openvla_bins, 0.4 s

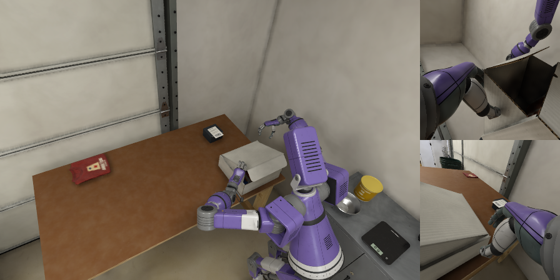R 398 -34 1789, -26 88 41, -94 -33 11, 59, tips 15 11 124, 21 85 126, 4 86 125, -12 85 122. L 193 184 1553, 19 -28 94, -39 86 34, 61, tips 15 -9 124, 21 -85 125, 4 -85 125, -13 -85 121. Base. Camera 1390, 8 -71 -70

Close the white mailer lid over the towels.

116 146 98 140 134 92 139 128 125 128 128 127 128 128 127 128 128 126 128 128 128 128 128 128 128 161 128 128 128 127 128 128 128 128 128 128 128 128 128 128 128
